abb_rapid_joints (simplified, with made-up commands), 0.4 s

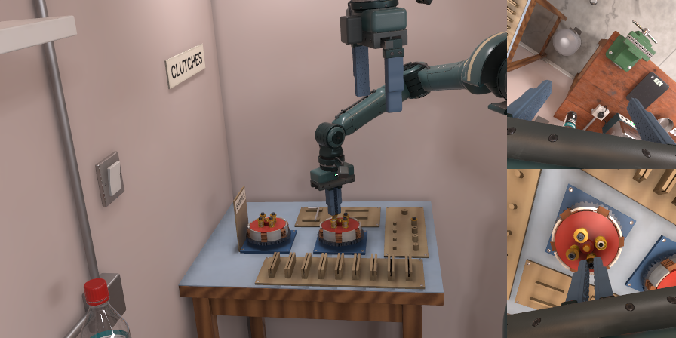R joints 48 76 -69 96 79 -72 93, 397 -447 88, 0 0 -100, 96 28 0, 9. L joints 139 22 -128 58 -45 103 -154, 516 213 537, 0 0 -100, 0 100 0, 110. Torso joints 501. Base. Camera 823 1022 724, -14 -94 -31, -98 18 -9
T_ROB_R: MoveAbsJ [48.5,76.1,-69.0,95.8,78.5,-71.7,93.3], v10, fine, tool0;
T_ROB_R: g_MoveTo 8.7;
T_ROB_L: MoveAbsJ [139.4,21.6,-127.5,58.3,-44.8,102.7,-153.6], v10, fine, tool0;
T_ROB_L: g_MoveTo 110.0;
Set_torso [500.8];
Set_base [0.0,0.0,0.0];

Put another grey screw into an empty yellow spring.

T_ROB_R: MoveAbsJ [45.8,75.9,-65.8,95.9,77.9,-72.1,144.5], v40, fine, tool0;
T_ROB_R: g_MoveTo 24.1;
